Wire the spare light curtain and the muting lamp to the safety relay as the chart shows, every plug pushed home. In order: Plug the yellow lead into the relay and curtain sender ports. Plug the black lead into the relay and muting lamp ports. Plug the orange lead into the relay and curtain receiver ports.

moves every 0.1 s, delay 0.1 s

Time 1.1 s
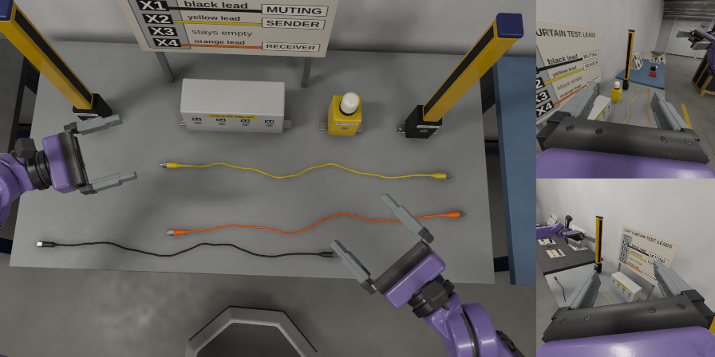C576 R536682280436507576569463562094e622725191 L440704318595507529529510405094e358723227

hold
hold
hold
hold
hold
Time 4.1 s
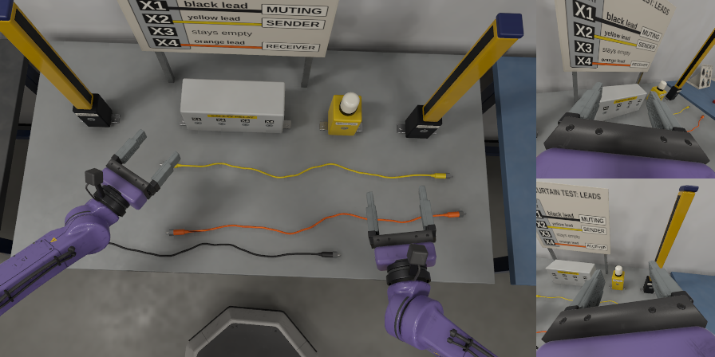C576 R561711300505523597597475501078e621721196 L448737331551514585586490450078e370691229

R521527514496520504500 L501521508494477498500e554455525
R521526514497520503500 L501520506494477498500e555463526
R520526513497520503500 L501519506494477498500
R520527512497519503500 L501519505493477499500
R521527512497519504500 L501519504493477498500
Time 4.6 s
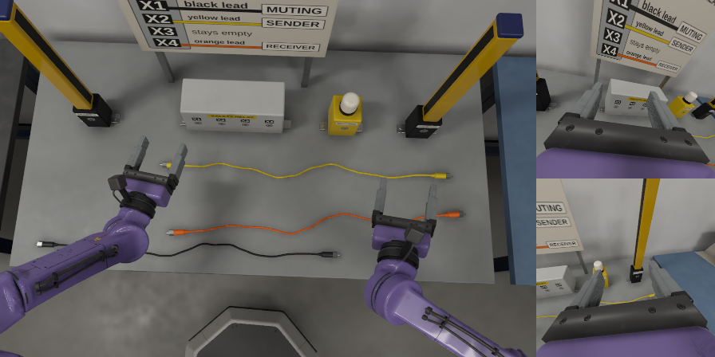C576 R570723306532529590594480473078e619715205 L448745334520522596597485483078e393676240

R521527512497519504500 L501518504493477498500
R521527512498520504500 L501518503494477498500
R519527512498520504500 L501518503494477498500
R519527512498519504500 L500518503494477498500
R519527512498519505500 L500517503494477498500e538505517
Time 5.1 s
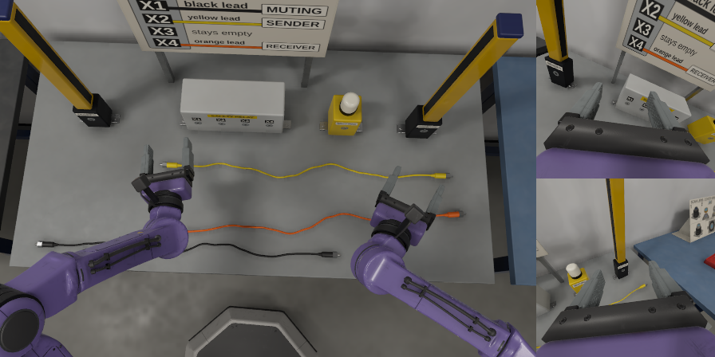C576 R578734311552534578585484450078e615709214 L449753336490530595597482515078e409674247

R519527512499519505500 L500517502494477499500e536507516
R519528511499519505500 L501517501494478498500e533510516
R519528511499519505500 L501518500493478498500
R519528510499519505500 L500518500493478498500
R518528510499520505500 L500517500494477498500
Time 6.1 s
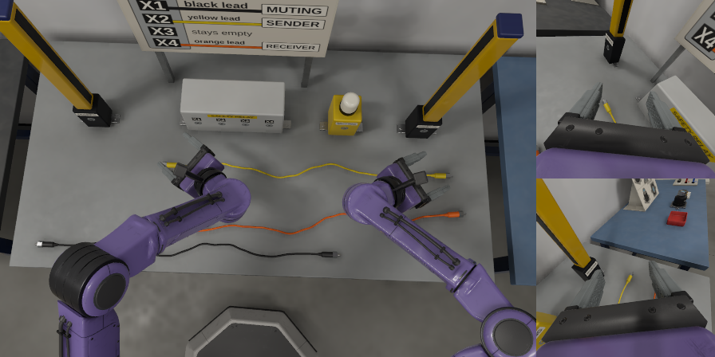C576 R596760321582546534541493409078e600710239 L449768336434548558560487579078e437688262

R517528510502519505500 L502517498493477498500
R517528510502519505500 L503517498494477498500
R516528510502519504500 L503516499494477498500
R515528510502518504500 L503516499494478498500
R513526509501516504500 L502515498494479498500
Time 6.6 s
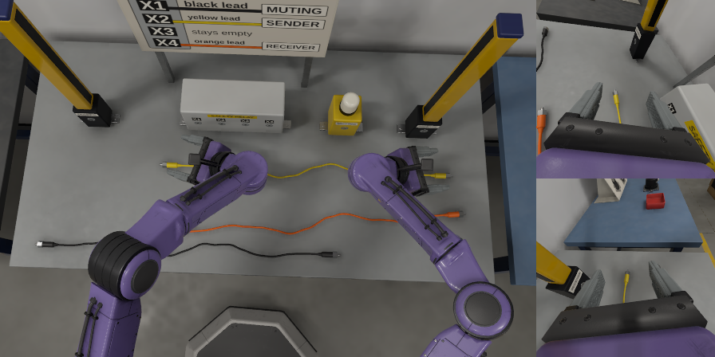C576 R603772325586551510513497401078e593718249 L450776336421554527529494596078e446701268

R512523507502514503500 L503514498495481499500
R510518506502512503500 L502511498496484499500
R508515505502509502500 L503508498497488499500
R505508503501506501500 L501505499498493499500
R501504501 L501502499
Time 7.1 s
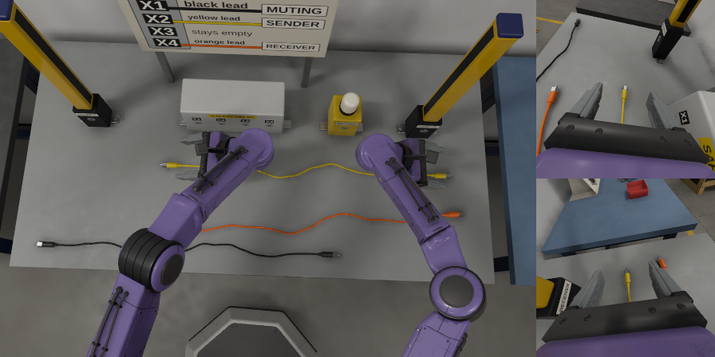C576 R608781328584554496495500400078e587725254 L451781335418557505506500600078e452714270

hold
hold
hold
R505509501500500500460 L492509502500500500460
R510519502500500501460 L485519504501499500460
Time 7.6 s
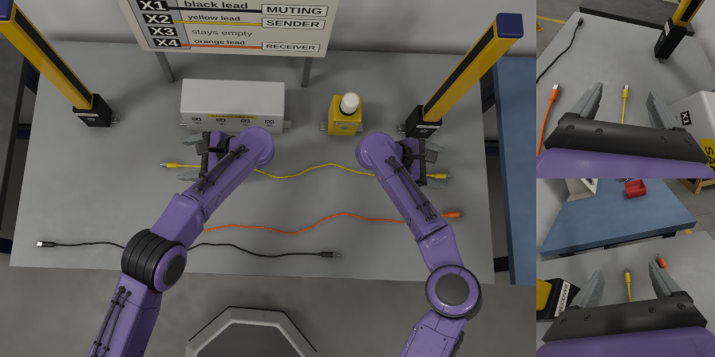C576 R608781328584554496495500400064e586726255 L451781335418557505506500600076e452714270

R514529502500500501468 L477530506501499500460
R515532503 L476533507501499500487
R515533502 L477534505
R513531501 L482531503
R509526500 L488526501
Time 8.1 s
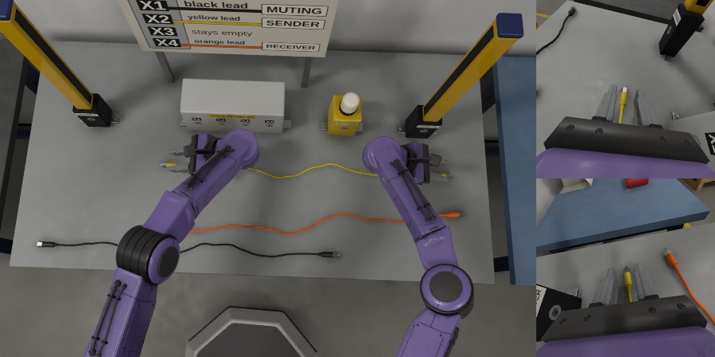C576 R614793329584555495494500400032e586733255 L442793337418557504504500600032e448721273

R506520500 L493520501
R503512499 L496512500
hold
L500501500
R500500500
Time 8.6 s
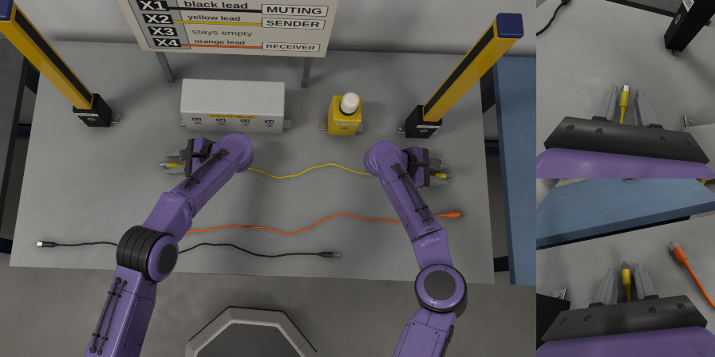C576 R616800329584555496495500400032e585738255 L439800338418557504505499600032e446726274

hold
hold
R500500500500500500468 L500500500500500500468
hold
hold
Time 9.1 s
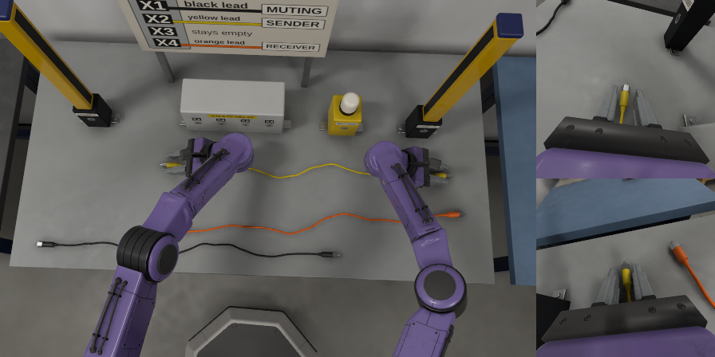C576 R616800329584555496495500400013e585738255 L440800338418557504505499600013e447726274

hold
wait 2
R495485500 L498486500
R490470500500499500500 L496471500500501500500
R483453501500495500500 L493453500500505500500
R477445500500491500500e515467491 L490445500499509500500e486444491
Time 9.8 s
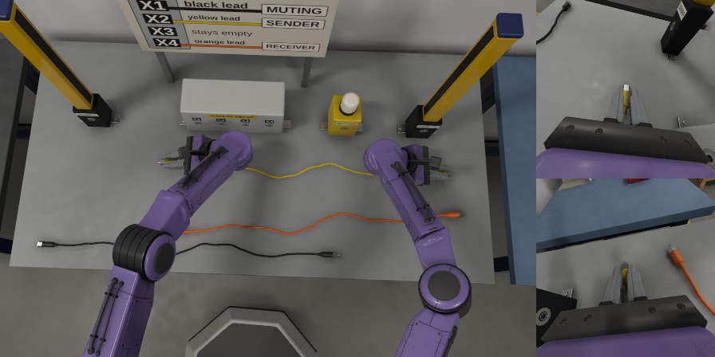C576 R613792329584555497497500400012e587732254 L439792338418557506507499600012e444718274

R472441502500486500500 L488441501499514500500
R469441503500482500500 L488441502499518500500
R465444504499480500500 L487444502500520500500
R460446504499479500500 L486447503500521500500
R455450504499479500500 L483451503500521500500
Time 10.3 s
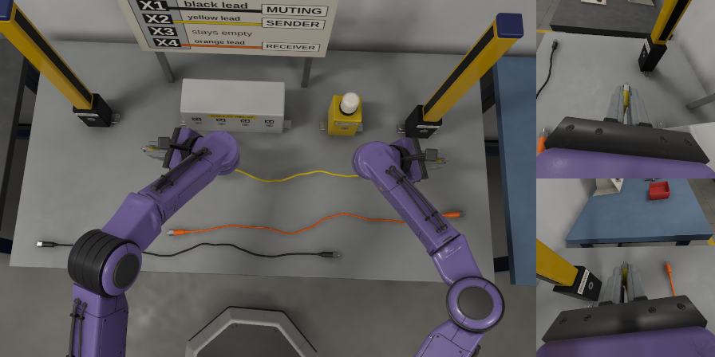C576 R601770330582555517520500402012e593720250 L434770339422557525530500595012e436697268

R451454504500479500500 L482455503500521500500
R446461504500479500500 L481461502499521500500
R441467503500479500500 L480467502499521500500
R437475503500478500500 L478474502500521500500
R434481503500478500500 L477481502500521500500
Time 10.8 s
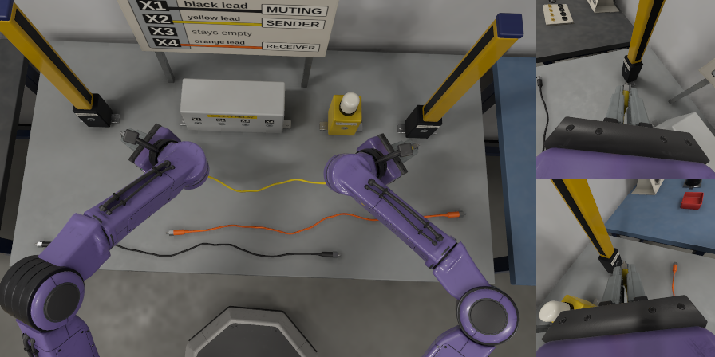C576 R578752332573555541550499413012e593709247 L426752340433557548559501581012e420680256

R433489503500478500500 L476489501500521500500
R431495503500479500500 L477495501500521500500
R431501503499479501500 L477501500500522500500
R431504502499478501500 L477504500500522500500
R431508502499478501500 L477507500499522500500
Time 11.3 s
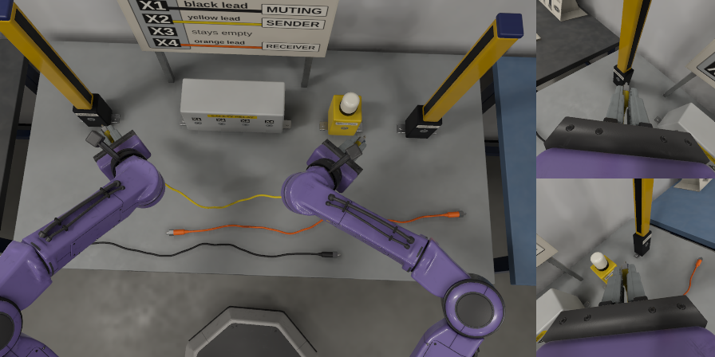C576 R548748334555555562575499434012e586706250 L416748341452557567582501558012e400676245

R431510501500478500500 L478510500499521499500e456514475
R431515502500478501500 L478514500500521499500e458518476
R432518502500478501500 L479518499500522500500
R434523501500478501500e479522515 L480522499500522500500
R435527501500478500500 L481526499500522500500
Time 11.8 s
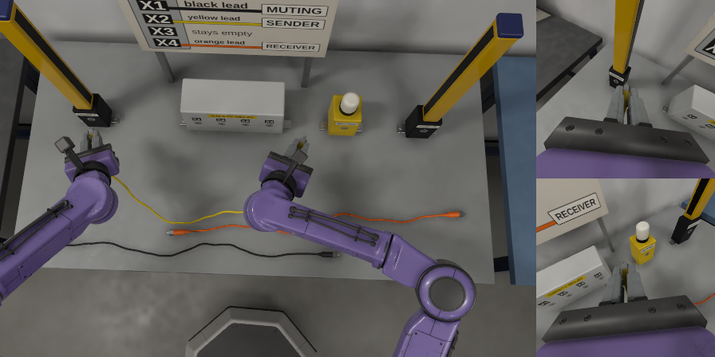C576 R518754335532556576592499462012e577710257 L406753341477558578596501528012e381683235

R438532500500478500500 L481531498500521499500
R441537501500479501500 L482536498500520500500
R445541502500483501500 L483540499500517500500
R448544504500487501500 L483543502500513500500
R452545509500492501500 L483544508
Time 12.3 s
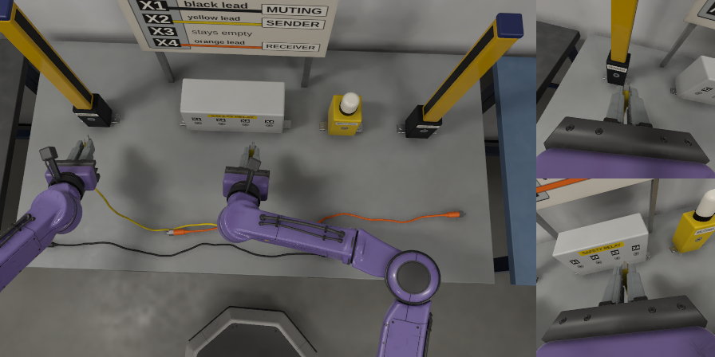C576 R492769336508556582600499490012e567721262 L398768341501558581600500498012e366697228

R456544515 L483543514500503500500
R464538524 L485536523
R474531530 L489529529
R485520531 L494519530
R494512527 L499511526
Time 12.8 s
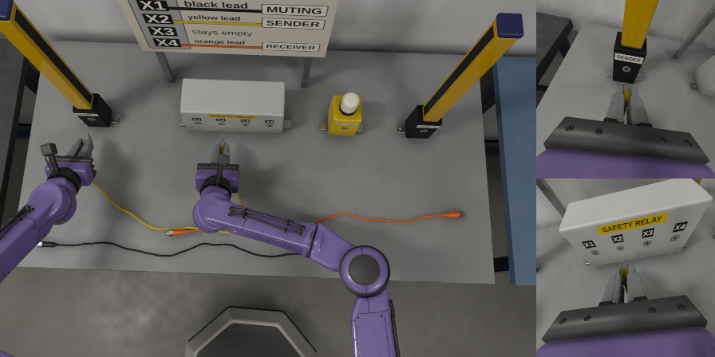C576 R475785345504557582600500495012e549734265 L391785349505558581600500494012e364710235

R500505517 L501503517
R502502508
hold
hold
hold
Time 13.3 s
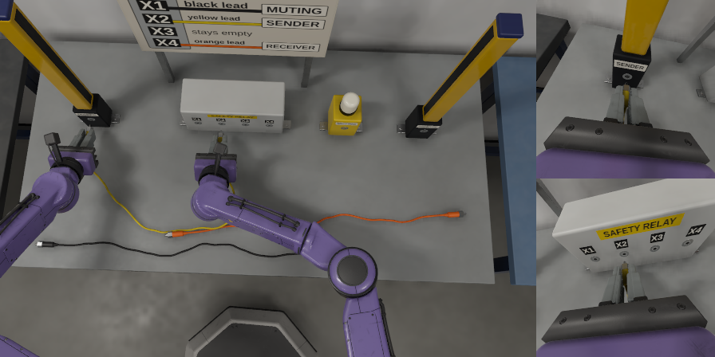C576 R474787350503556583600500496012e543738265 L391787355505558581600500494012e367712241

hold
hold
R501499505 L500500503499500500500
R501499509501500499500 L501500507
R501499512 L501500510
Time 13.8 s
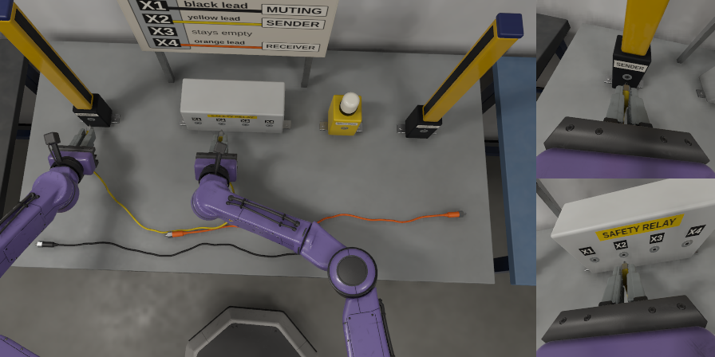C576 R474787352504556583600500496012e543738264 L391787356505559581600500494012e368711243

R501500511 L502500510499501499500
R501500510 L501500509
R500499509 L501500508
R501500510 L501500510500500500500
R501500512 L501501512
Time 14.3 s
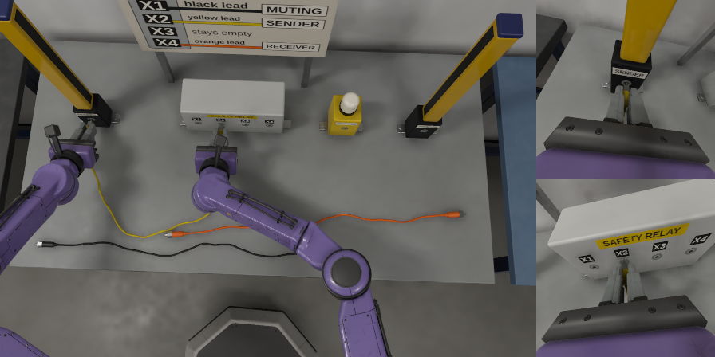C576 R474787355504556583600499495012e540739264 L392787359506560580600499493012e371709247

R501500514 L501501513
R501501515 L501501514
L500501514
L500501512
R501500506 L500500505
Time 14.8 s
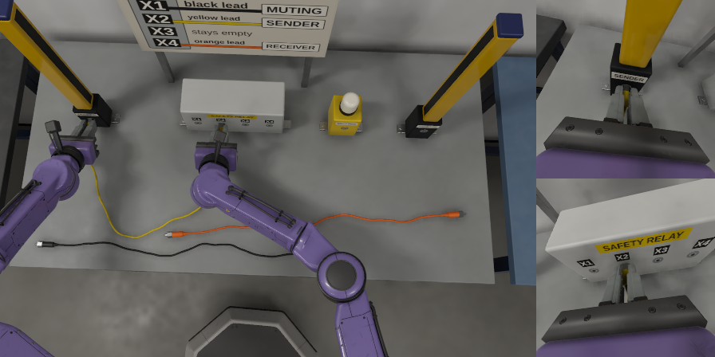C576 R474787357504557582600499495012e538740264 L392787360505560580600500494012e373709249

R501500502 L500500501
R501499499 L500500498
R501499497 L500500497
R501499497
hold
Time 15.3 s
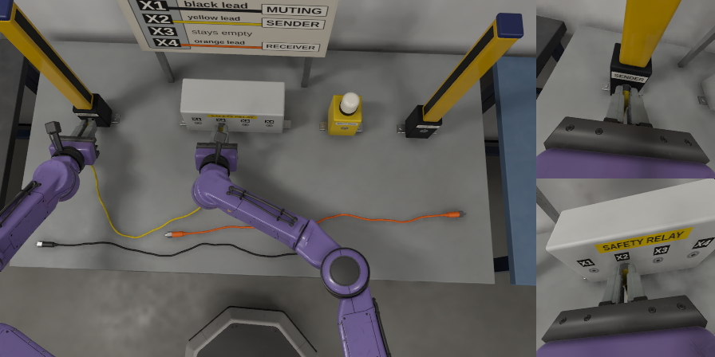C576 R474787357504556583600499496012e540739264 L392787360505559580600500494012e371710247

R501499499 L501500499
R501499500 L501500500
hold
R501499500
hold
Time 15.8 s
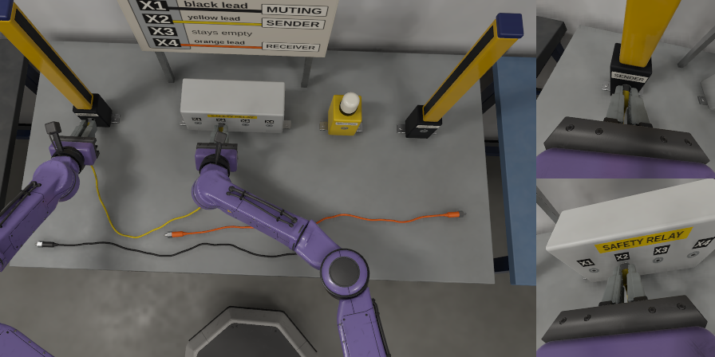C576 R474787357504556583600499496012e540739264 L392787360506559580600500493012e371710247

hold
hold
R501499500500500500526 L501500499500500500526
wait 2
L500499500
hold
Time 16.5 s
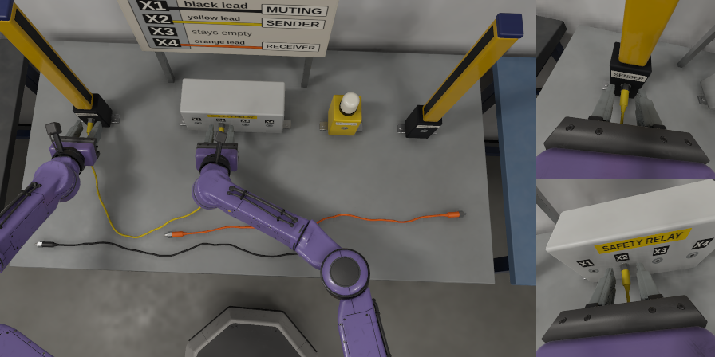C576 R475787357504556583600499496038e540739264 L392787360506559580600499494038e371710247

hold
R501489489500501500500 L498489490
R503479477500503500500 L495478480
R510470466500509501500 L490469470
R516470459500515501500 L486469466
R522475459500521501500 L482475467
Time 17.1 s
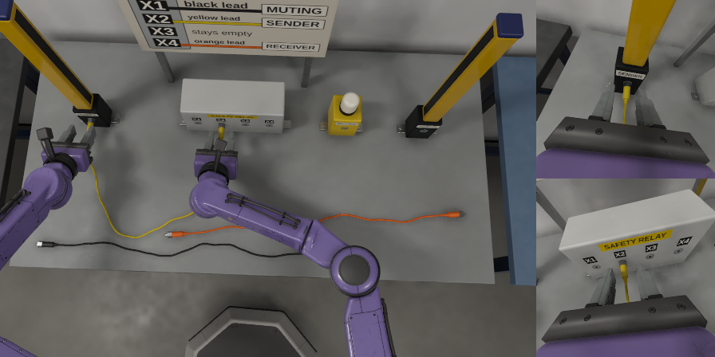C576 R476780349508556583600500490038e544734265 L390780353506559581600500493038e369706241

R525482461499523500500 L479483471
R528489464499525500500 L476489474500499500500
R529493465499524500522 L475493477500499500522
R525496471499519500500 L479496482
R519498479499514500500 L484498487e501492489
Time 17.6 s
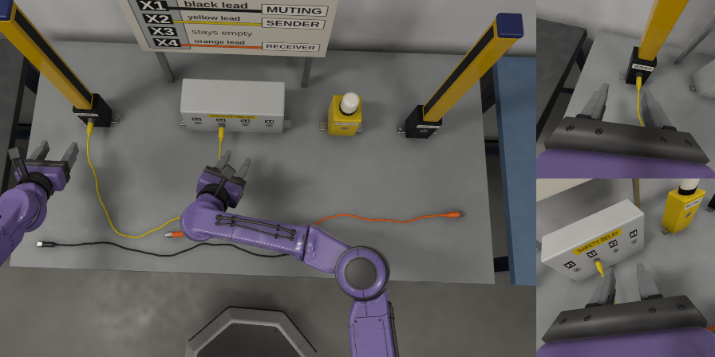C576 R488773331536556575590501456061e545721265 L379773341505558581600499494060e365698225

R514500486499510500500 L489499492500500501500e504490496
R512501489499509500500 L491499494e507487499
R512500489500509500500 L490499494e509485501
R512500488500509500500 L490500493e509486501
R512500487500508500500 L490500492e508488502
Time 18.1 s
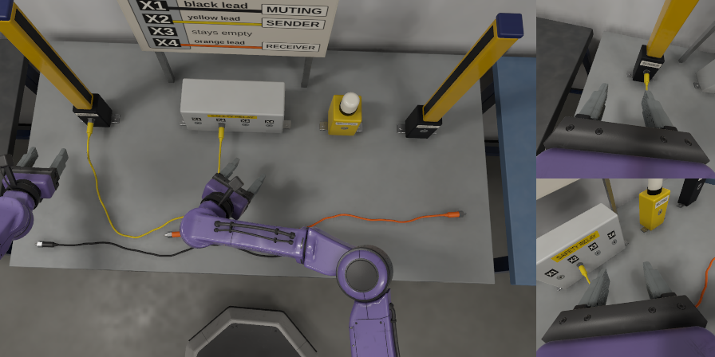C576 R493773326545557569583501445060e545719264 L375773338505558581600500494060e366694224

R512501488499508500500 L490501493e507490501
R512501489499508500500 L490502494500499500500e506492501
R512501488500509501500 L491503495e504495501
R512501488500509501500 Le503496501
R511501489500508500500
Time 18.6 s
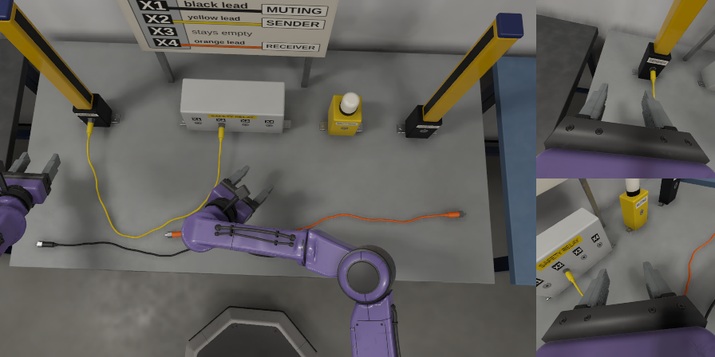C576 R498774320553557563576501435060e546717264 L370773335504558581600500495060e369690224

R507501493 L500500499
hold
R501500499
hold
hold
L500502493500495500500
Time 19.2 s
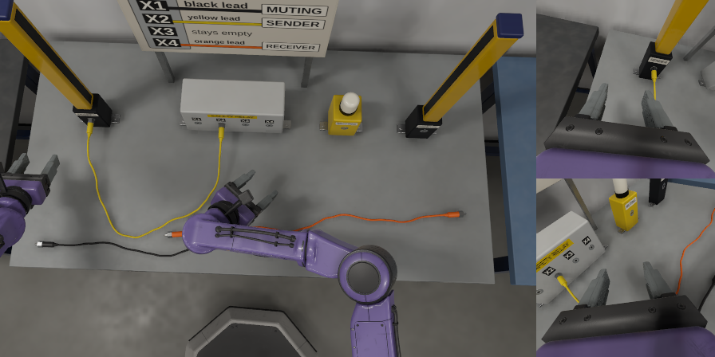C576 R500774318556557560572501431060e546716264 L370774335504558581600500495060e370690224

R500500500 L500504487500489500500e530472517
L500506481501483500500e544465526
L500507480501479501500e546469527
L499508478501477501500e544476526
L498509478500476501500e539483523
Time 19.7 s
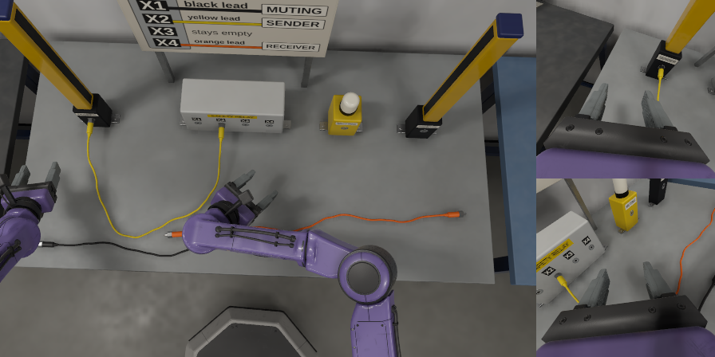C576 R500774318556557559572501431060e546716264 L370776329488557581599500515060e382680231

L498509477500476500500e533488519
L498508477500476500500e532491519
L499508476500476500500e535493521
L499508477500476501500e537495522
L500508477500476501500e529499518
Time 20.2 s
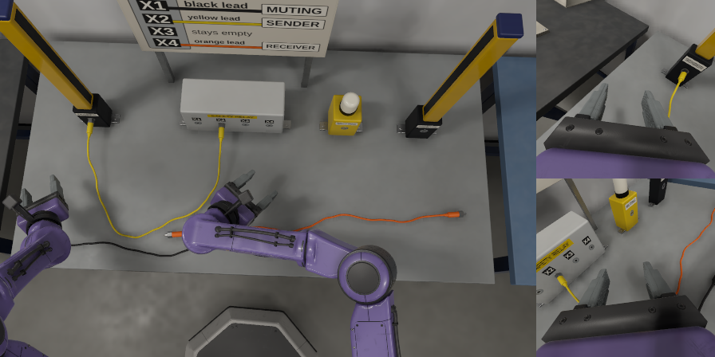C576 R500774318556557560572501431060e546716264 L369780317457557570585500552060e400673242

L500508477500476500500e523501515
L500508476500476500500e521502514
L500509475500476500500e523503515
L501509475500476500500e522505515
L502508476500476500500
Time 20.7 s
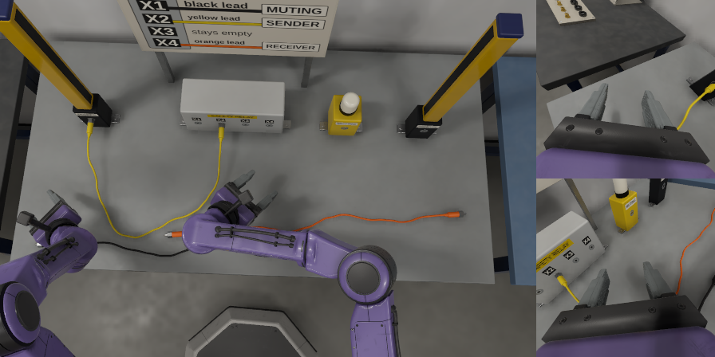C576 R500774318556557560572501431060e546716264 L368783308436557553564500577060e408674247

L502507476500476500500
L501508475500476500500
L501508475500477500500
L501509475500477500500
L502508476500478500500
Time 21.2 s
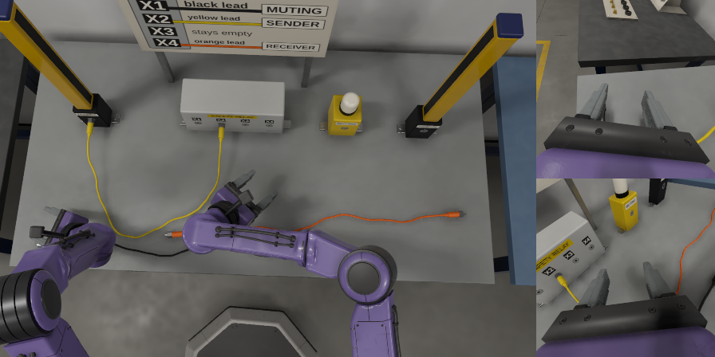C576 R500774318556557560572501431060e546716264 L369787296421556524529500596060e414677253

L503507478500480500500
L503506480500483501500
L502505483500487501500
L501504488
hold
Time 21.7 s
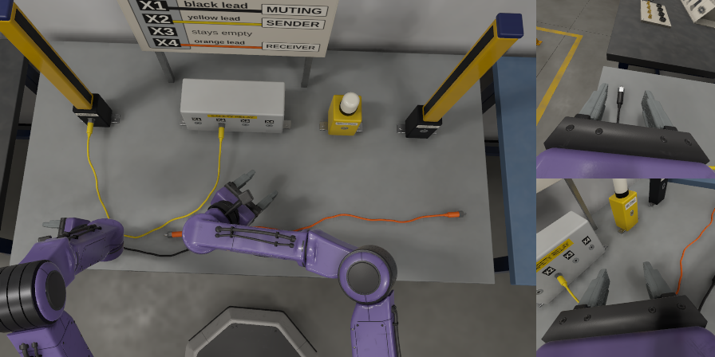C576 R500774318556557560572501431060e546716264 L370790287417556505506500600060e414680256

L500500498500499500500
hold
hold
R508502492500505500500
R516504484500509501500
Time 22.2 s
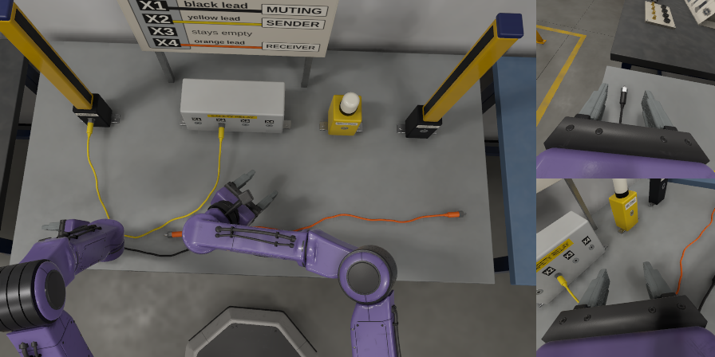C576 R500774318556557559572501431060e546716264 L370790287417556504505500600060e414680256

R525507476499515501500
R529508472499518501500 L501500500
R531510469499521500500
R531511469499522500500
R530511468499523500500
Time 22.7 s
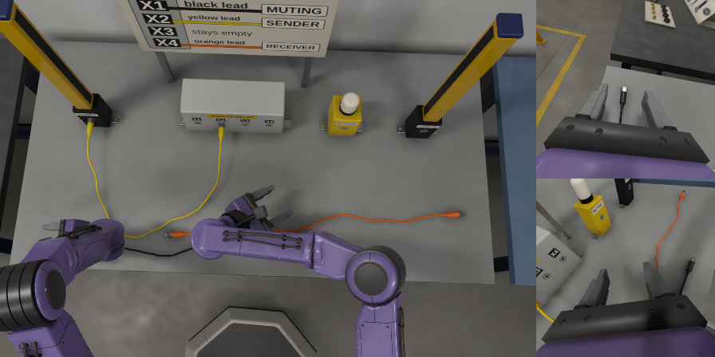C576 R511777307568558544554501416060e549714263 L370790287417556504505500600060e414680256

R529512469499523501500e510497499
R529512468499522501500e509496499
R529513469499522501500e509493498
R529513469499522500500e510494498
R528514470499522500500e511498499
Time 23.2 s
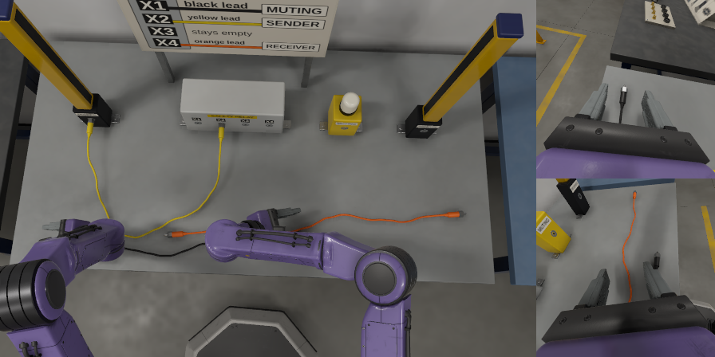C576 R525783292579560517520501402060e554712263 L370790287417556504505500600060e414680256

R525514471499520500500e514501499
R523514474499518501500e514505500
R520513477499513501500e515504499
R517511481499509500500
R511507488
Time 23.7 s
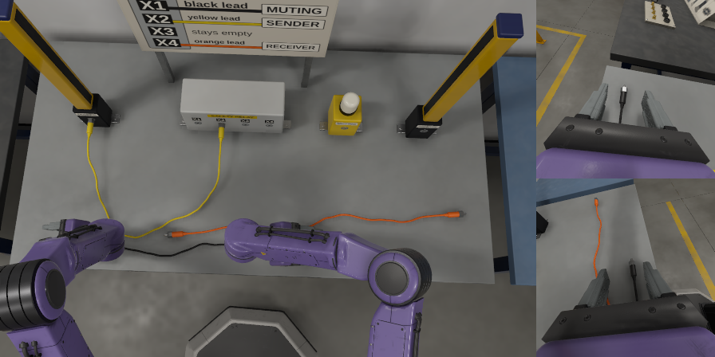C576 R535789281580560497496500400060e560713262 L370790287417556504505500600060e414680256

hold
R501501499500500500500
hold
hold
R507507499500500500472 L494507500500500500472
R513514499 L488514501e497511509
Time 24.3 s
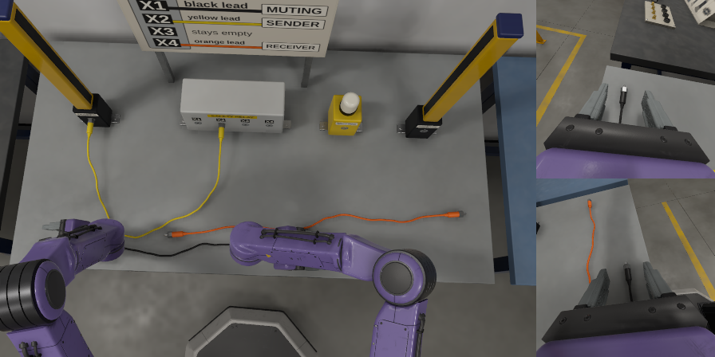C576 R536790279580560496495500400060e562714262 L370790287417556504505500600060e414681256

R515521499 L486522501500500499500e495516513
R512523500 L488523502
R508521500 L493521500
R505516500 L495516500500500500500
R502509500 L498509499
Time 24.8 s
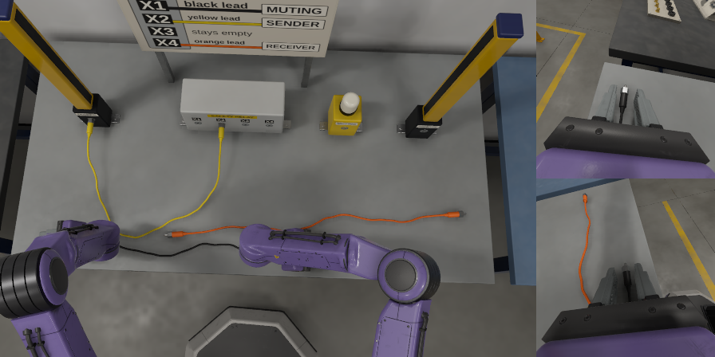C576 R541798279580560495495500400032e565719263 L365798288417556504505500600032e412687261

hold
hold
L500500500
hold
R500500500500499500468 L500500500500500500468
hold
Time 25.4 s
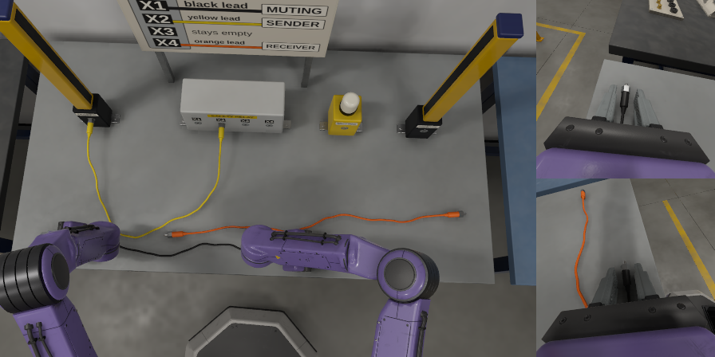C576 R542800279580560496495500400032e565721263 L365800287417556504505500600027e412689262

hold
hold
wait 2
R501486501 L503485502
R502470503 L507469504
R502452506 L512451506
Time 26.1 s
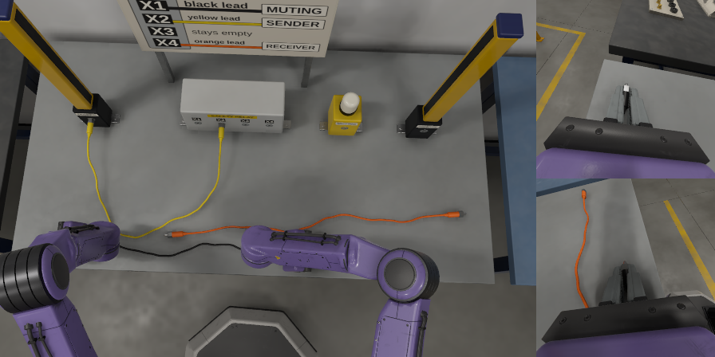C576 R542800279580560496496500400012e565720263 L365800288417556504505500600012e412688262

R503443507 L516443506
R504438509 L519438508e514462462
R504437511 L522438511e516466461
R504439514500498499500 L525439514500502500500e517470461
R505443517500494499500 L529442516500506500500
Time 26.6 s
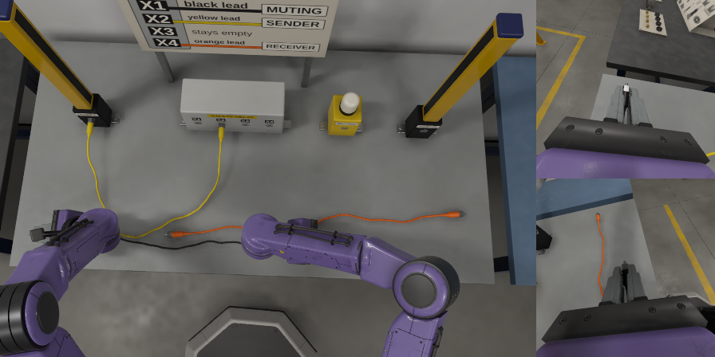C576 R543776283580560497496500400012e567702257 L372775291418556504505500600012e416672246

R505449519500488500500 L531449518500512500500
R506456521500482500500 L534456520500518500500
R506464523500478500500 L536465522499522500500
R506472525500477499500 L538472524500523500500
R505480526500477500500 L540480525500523500500
